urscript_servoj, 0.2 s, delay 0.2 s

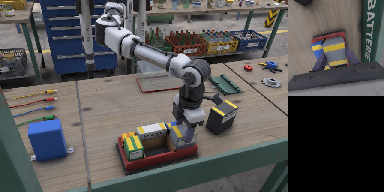R joints 24 92 -93 59 93 -88 -56, 898 62 888, 0 0 -100, 100 2 0, 56. Torso joints 634. Base. Camera 1349 -242 1413, -76 27 -59, 30 95 4
servoj([0.4225, 1.6007, -1.6304, 1.0348, 1.6273, -1.5368, -0.9829])
rq_move(126)
set_torso([0.634])
set_base([0.000, 0.000, 0.0000])

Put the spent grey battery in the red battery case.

servoj([0.4260, 1.5989, -1.6296, 1.0420, 1.6248, -1.5346, -0.9781])
rq_move(98)
